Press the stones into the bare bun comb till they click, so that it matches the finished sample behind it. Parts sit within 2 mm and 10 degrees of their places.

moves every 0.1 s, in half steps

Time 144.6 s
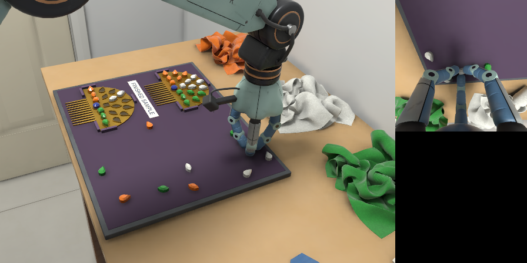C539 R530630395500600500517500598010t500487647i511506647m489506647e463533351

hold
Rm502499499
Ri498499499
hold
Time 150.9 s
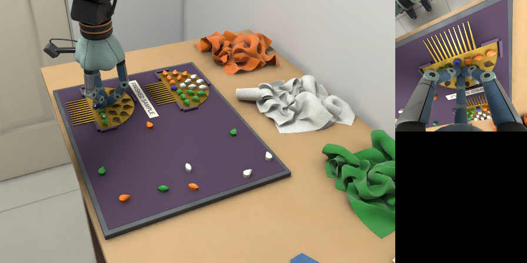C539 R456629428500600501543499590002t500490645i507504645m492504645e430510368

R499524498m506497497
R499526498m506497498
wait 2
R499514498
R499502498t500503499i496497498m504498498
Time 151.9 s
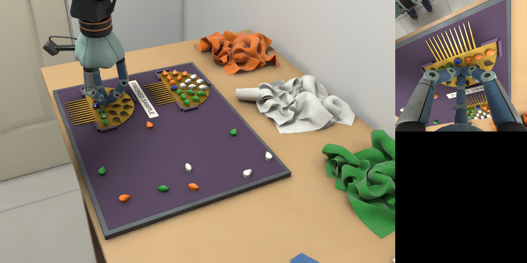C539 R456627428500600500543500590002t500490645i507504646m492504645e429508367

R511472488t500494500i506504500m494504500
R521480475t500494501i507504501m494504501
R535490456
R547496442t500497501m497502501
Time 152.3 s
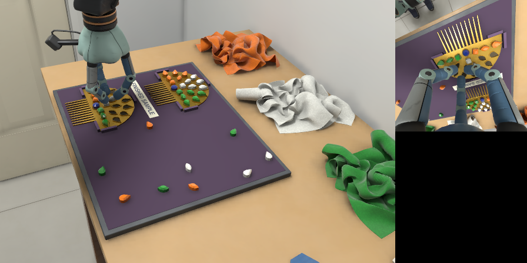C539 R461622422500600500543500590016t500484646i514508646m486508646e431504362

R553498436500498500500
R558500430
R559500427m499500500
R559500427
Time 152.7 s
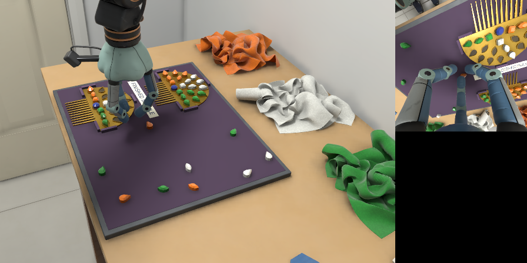C539 R472622409500600500542500591019t500482646i515508646m485509646e436501354

R559500427500498500500
R557502428
R559500427498498499500
R559500427
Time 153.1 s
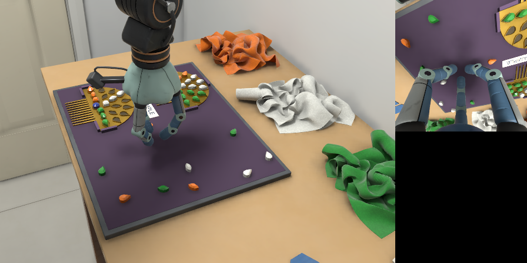C539 R485622393500600501541500591019t500482646i515509646m485509646e442500346

R557500428
R558500430500498500500
R552500438
R542502447
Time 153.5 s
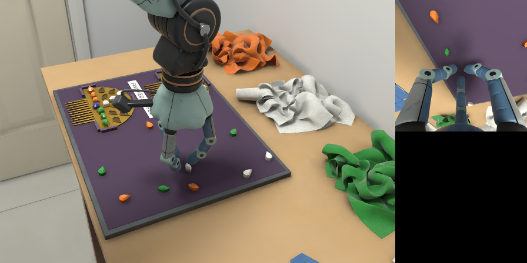C539 R499622376499600501540500592019t500482646i515509646m485509646e447500339

R529502464
R517502480
R508502491
hold
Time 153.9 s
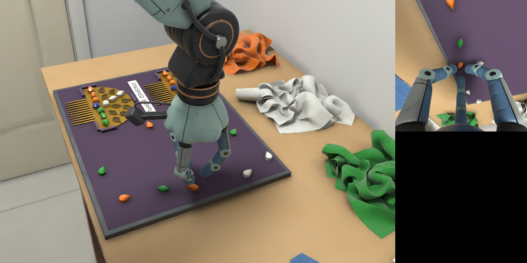C539 R503622370500600500540500592019t500482646i515509646m485509646e449501337

hold
hold
hold
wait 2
R500514500500504500500t500502499i498499499m503499499
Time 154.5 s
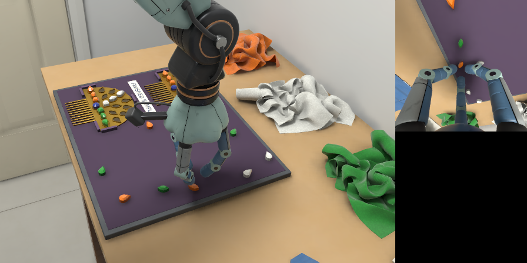C539 R503623370500600500540500592019t500482646i515509646m485509646e449501337

R502528499500506500500
R502532499500504500500m502499499
R500526500
R500518500
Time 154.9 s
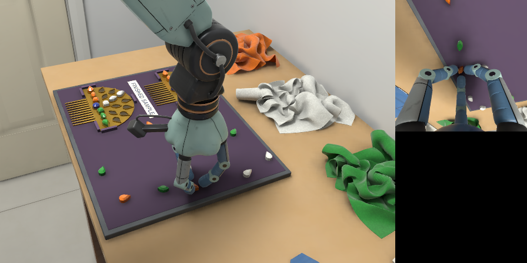C539 R504629370500600500542500591015t500484646i513508645m487508645e452504339

R500512500
hold
hold
Rt500503501i498499501m502499501
hold
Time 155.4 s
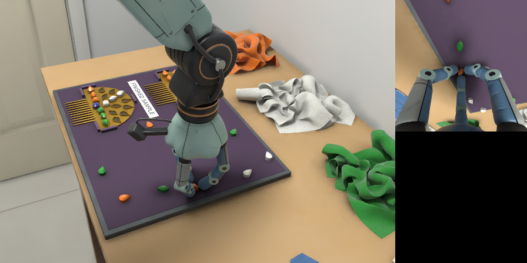C539 R504630370500600500542500591014t500485646i513507646m487508646e452505339

Rt500503501i498499501
Rt500505500i496498500m503498500
Rt500505500i496498500m504498500
Rt500501500i499499500m501499500
Rt500502498i497498498m503498498
hold
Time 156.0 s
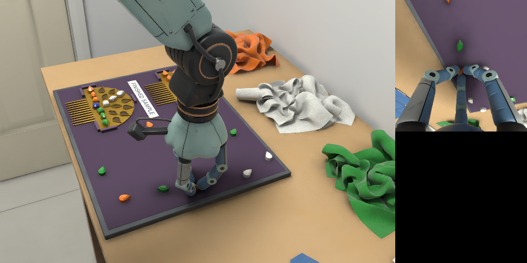C539 R504630370500600500542500591009t500488647i511506647m489506647e452505339

Rm502498498
Rm502499499
hold
hold
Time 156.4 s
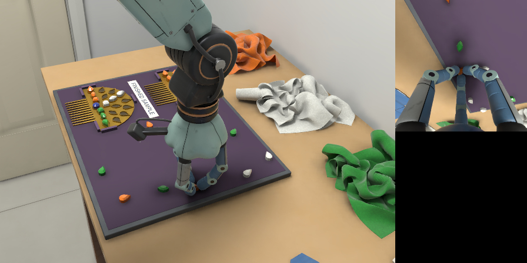C539 R504630370500600500542500591009t500488647i511506647m489506646e452505339

R500494500
R500486500500502500500
R497478503500506500500
R494472508500510500500
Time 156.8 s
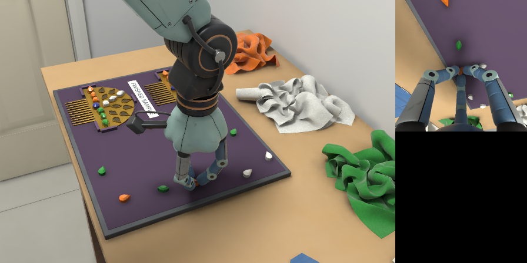C539 R503626371500600500545500589009t500488646i511506647m489507646e451503338

R487470519500516500500
R478474530500520500500
R465486548500530500500
R453496565500540500500
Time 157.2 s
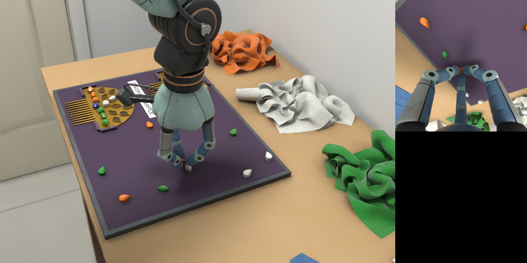C539 R498622377500600500559500581009t500488646i511506647m489507646e447500340

R446500575500546500500
R441500579500550500500
R439500581500552500500
R439500581501552502500
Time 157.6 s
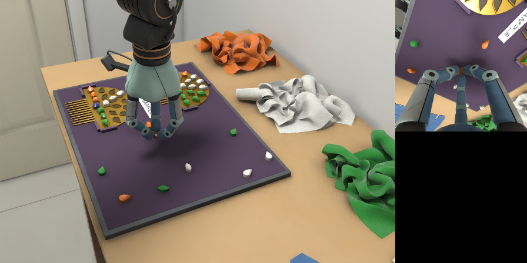C539 R486622394501600500584500554009t500488646i511506647m489507646e441501348

R439502579501552502500
R439502579500552500500
R439500581502554499500
R439500581502554499500
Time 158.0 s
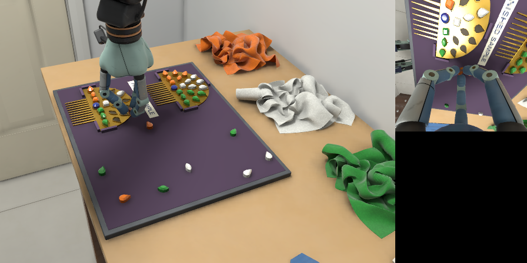C539 R470622414500600499599500512009t500488646i511506647m489507646e435503357

R439500581501552502500
R441502579501550502500
R448508568502546499500
R457516557502538499500
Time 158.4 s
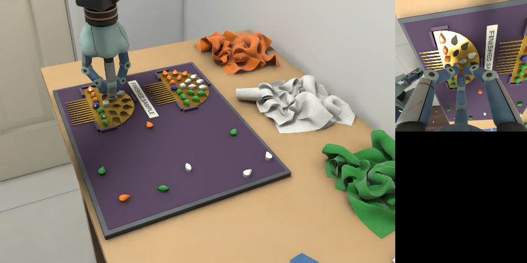C539 R459623429500600499598500479009t500488646i511506647m489507646e430508366

R471518540500526500500
R482516524500516500500
R493510511
hold
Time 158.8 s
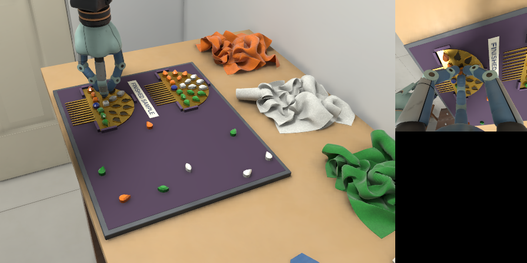C539 R455626435500600499594500466009t500488646i511506647m489507646e428512371

R500500500502500501500
hold
hold
Ri498498498m502498498
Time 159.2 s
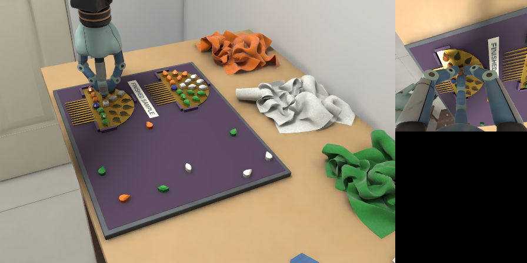C539 R455626435500600500594500466009t500488646i511506647m489507646e428512371

hold
hold
R500504500
R498510501
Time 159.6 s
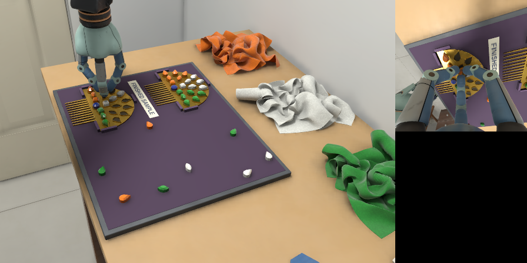C539 R455626435500600500594500466009t500488646i511506646m489506646e428512371

R498510501
R500508500
R500508500
R500506500t500501500i499498500
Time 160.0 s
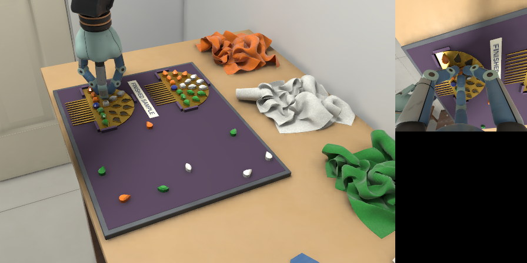C539 R454629435500600500594500466009t500488646i511506646m489506646e428513371

Ri500499500m501500500
Rt500499500i501501500m499501500
Rt500498500m498501500
hold
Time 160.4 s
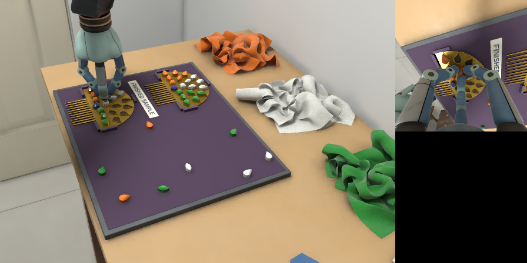C539 R454629435500600500594500466011t500487647i512507646m488507646e428513371

Rt500499500i501500500
Rm501500500
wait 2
R500492500
R500482500t500505500i496498500m503498501
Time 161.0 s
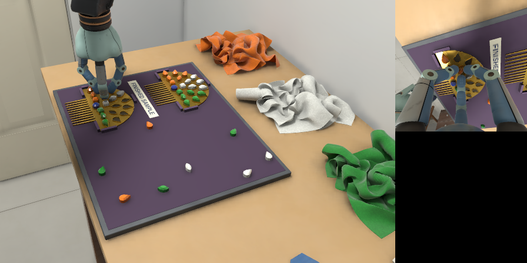C539 R454627436500600500594500466012t500486647i512507646m488507646e428513371

R499486498
R499494498t500505500
Rt500505500i496498500m504497500
Rt500499500i499499500m501499500
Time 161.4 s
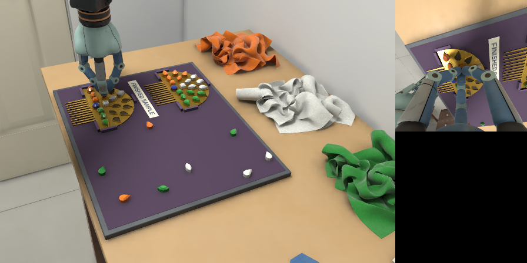C539 R454626435500600500594500466002t500492647i508505647m492505647e428512370

R500502500t500499500
R500506500
R500510500
R500514500
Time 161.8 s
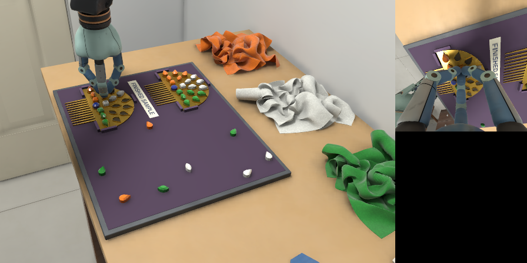C539 R454628435500600500594500466003t500491647i508504646m492505647e428512371

R500516500
R500516500t500499500
R500520500i501501501
R500522500
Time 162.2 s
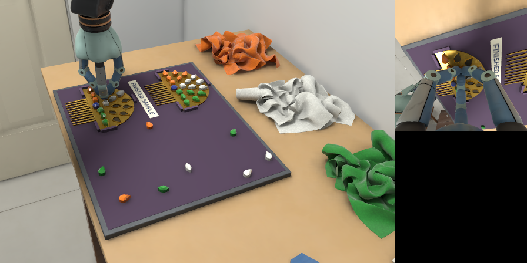C539 R454629435500600501594500466003t500490646i508504646m492505646e428513371

R500524500
R500526500
R500526500
Ri502501502
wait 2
R500514500i503501502
R500502500t500495501i507504502m496503501
R500498500t500494501i508504502m495504501
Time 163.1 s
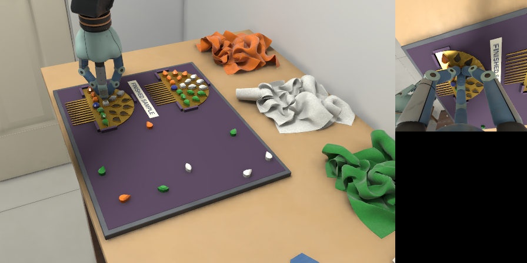C539 R454628435500600500594500466005t500489646i509506647m491505646e428513371

R500494500t500494501i507504501m494504501
R500482500t500498500i501500499m497501500
R499472498499498498500t500497500i501501499m497501500
R504472484499494498500t500498499
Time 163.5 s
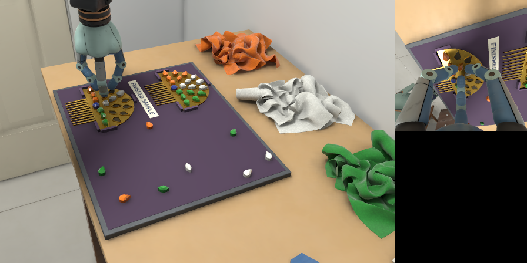C539 R454625435500600500594500466017t500484647i514508647m486508647e428511370

R508480466500488500500
R517488445500478500500
R520496429498470501500
R524500415498468501500
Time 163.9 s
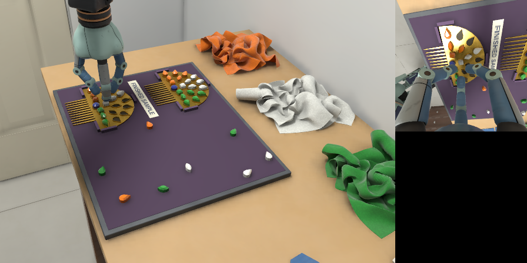C539 R457622426501600500598500478020t500482646i515509647m485509647e429504363

R525500411500466500500
R524498409500464500500
R524498409498464501500
R524500409498464501500
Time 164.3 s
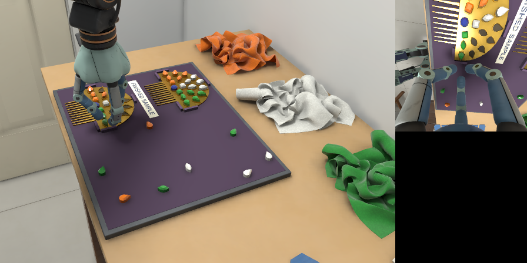C539 R463622404500600500600500508020t500482646i515509647m485509647e431497353

R524500409500464500500
R526500408500464500500
R526500408498464501500
R524500409498464501500
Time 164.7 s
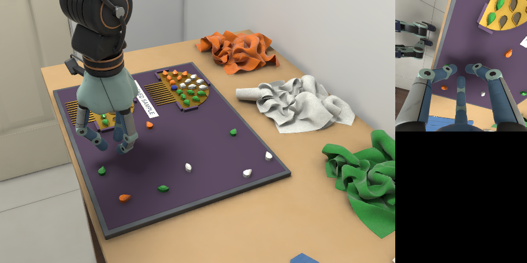C539 R469622383500600501594500535020t500482646i515509647m485509647e433491342

R525500411498464499500
R522502420498468499500
R517502434500474500500
R513502454500482500500
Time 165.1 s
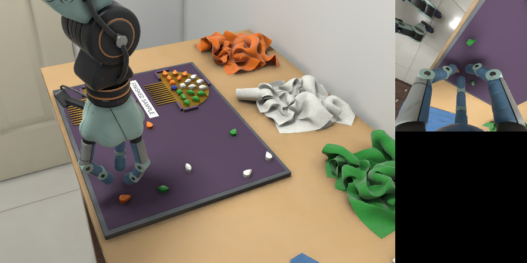C539 R474622366500600501582500557020t500482646i515509647m485509647e435488334

R508502472498490499500
R503500489498496499500
R501500498
hold
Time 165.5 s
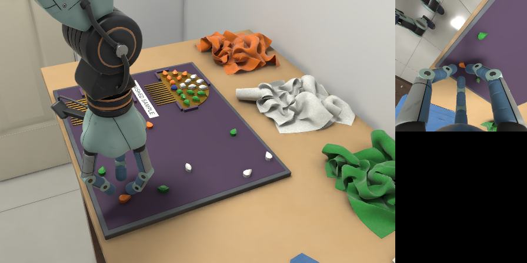C539 R475623362500600500580500560020t500482646i515509647m485509647e435488333

hold
hold
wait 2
R501514502500494500500t500502499i497498498m504498498
R501528502501490502500
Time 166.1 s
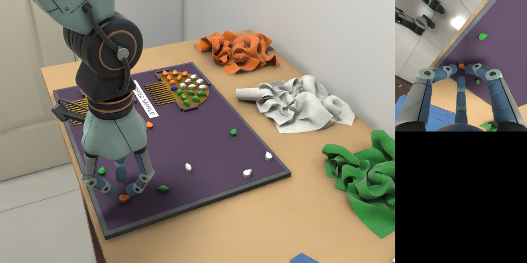C539 R475624362501600500579500562019t500482646i515509647m485509647e436489334

R500532500501492502500t500501500
R500526500
R500520500i499499500
R500512500
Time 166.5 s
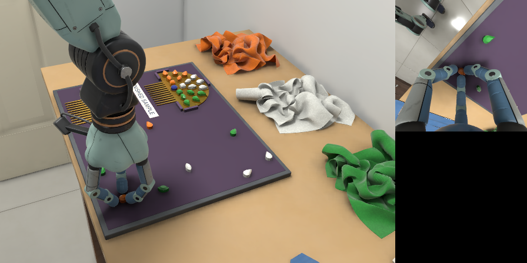C539 R475630362500600500576500565014t500483646i512507645m488507645e440492336

Rt500501500
Ri502501501m498501501
Rt500504500i498499501m502499501
hold
Rt500504501m503498501
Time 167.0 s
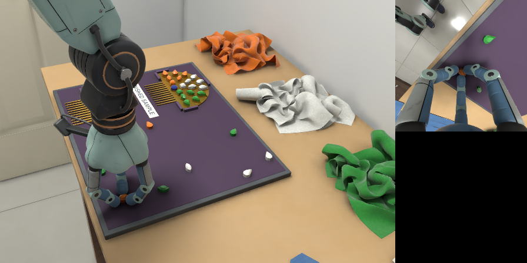C539 R475630362500600500576500565011t500486646i512507646m489507646e440493336

Rt500504500i496498500m504498500
Rt500501499i498499499m502499499
Ri497498498m503498498
hold
Rm502499498
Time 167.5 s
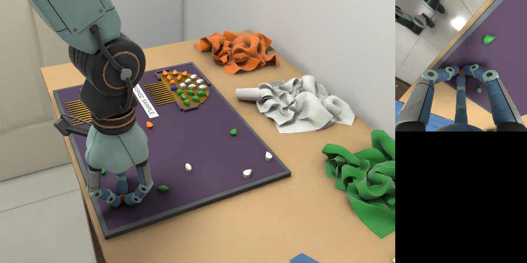C539 R475630362500600500576500565009t500487646i511506646m489506647e440493336

Rt500502499i498500499
hold
hold
R500494500i498499499
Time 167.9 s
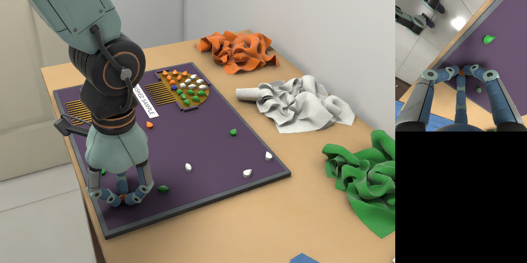C539 R475630362500600500576500565010t500487646i511506646m489506646e440493336

R500486500
R499476504500498500500
R499470509500494500500
R496472522500492500500
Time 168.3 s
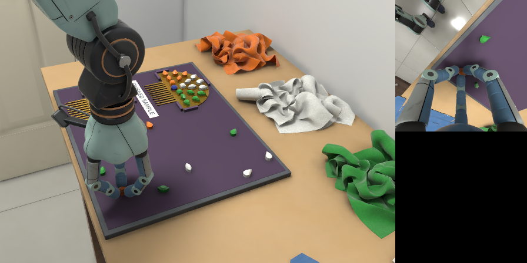C539 R475626363500600500575500566010t500487646i511506646m489506646e437490335

R492476536500490500500
R486486557500484500500
R484496576500480500500
R481500587500478500500
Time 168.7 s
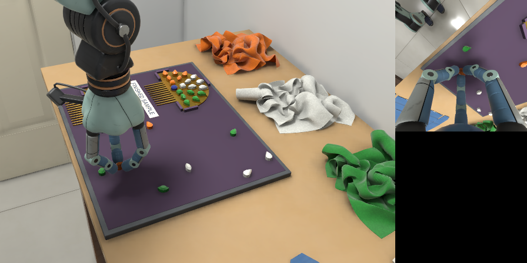C539 R472622375500600500567500574009t500487646i511506646m489506646e434490339

R479500594500474500500
R479502594500474500500
R479502596502474501500
R480500598502472501500
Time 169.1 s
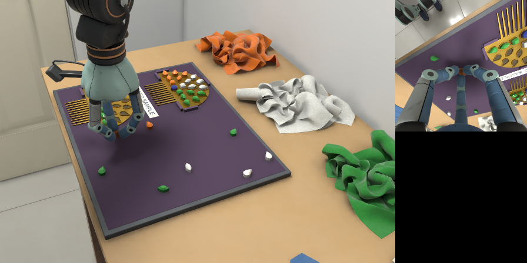C539 R467622397500600500551500586009t500487646i511506646m489506646e433495349

R479500596500472500500
R477500597500474500500
R477500595502474499500
R479502594502474499500
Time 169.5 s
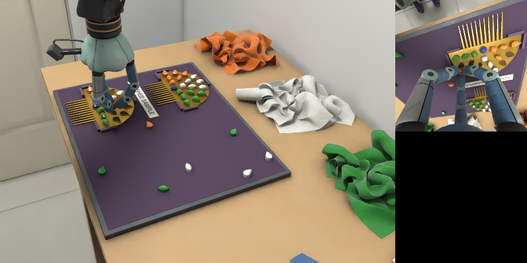C539 R462622418500600499532501595009t500487646i511506646m489506646e431503360

R481504594502474501500
R482510585502478501500
R484516570502482499500
R487518548500486500500
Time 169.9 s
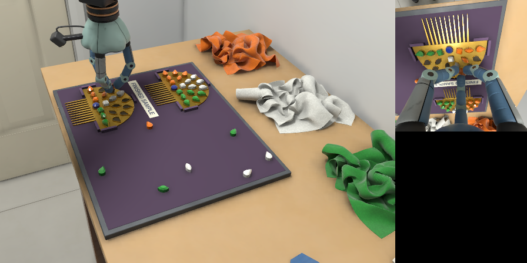C539 R458624436500600500515500599009t500487646i511506646m489506646e429513371

R494516527500492500500
R498508513
hold
R500500500502500499500
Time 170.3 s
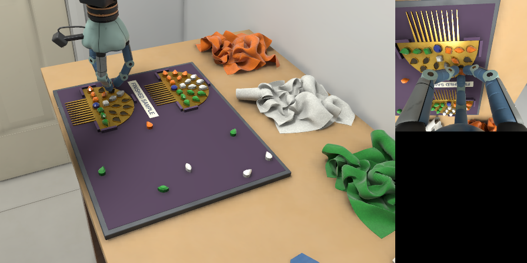C539 R457626440500600499512501599009t500487646i511506646m489506646e429517373

hold
hold
hold
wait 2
R501506498
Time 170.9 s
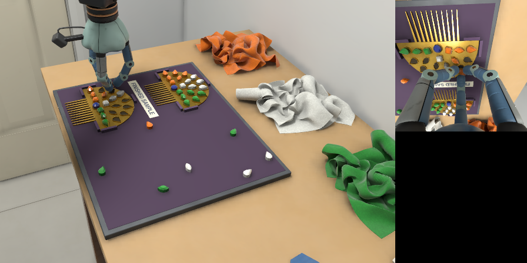C539 R457626440500600500512500599009t500487646i511506646m489506646e429516373

R501510498
R500510500500498500500
R500508500
R500506500
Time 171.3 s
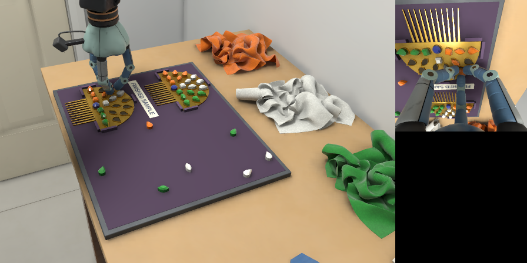C539 R457628440500600500511500599009t500487646i511506646m489506646e429517374

R500506500m501500500
Rt500501500i499500500
Rt500499500i501501500m499501500
Rt500498500
